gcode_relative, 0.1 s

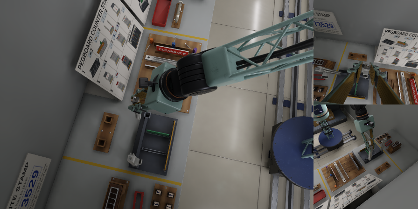R 1089 183 282, 50 1 -87, 1 -100 -1, 28. Camera 958 441 1096, 7 -31 -95, -98 -22 0

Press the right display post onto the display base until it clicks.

G91 G1 X-8.2 Y-8.0 Z-1.7 A0.0 B0.0 C0.0 S0.0
